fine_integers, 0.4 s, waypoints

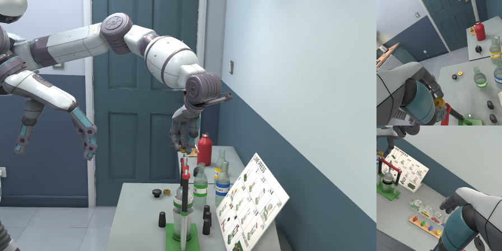R 432 -542 445, 0 0 -100, 100 0 0, 119, tips 21 -14 152, 30 130 154, 6 130 155. L 735 -99 313, 0 0 -100, 50 -86 0, 20, tips 21 -39 152, 30 -80 154, 5 -79 154. Base. Camera 658 -1318 702, 7 97 -25, 100 -6 4
43217,-54242,44470,-22206,-22221,-2,11900,2127,-1355,15192,2996,12956,15361,573,13024,15452,73456,-9885,31324,30303,8166,-91,2041,2106,-3866,15237,2967,-8025,15433,540,-7870,15356,0,0,0

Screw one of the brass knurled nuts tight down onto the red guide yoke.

43216,-54235,44475,-22206,-22222,-2,11900,2125,-1353,15192,2996,12954,15362,572,13023,15453,73488,-9840,30627,30303,8166,-93,580,2166,-4964,14941,2928,-7161,15209,567,-7652,15280,6,1,2
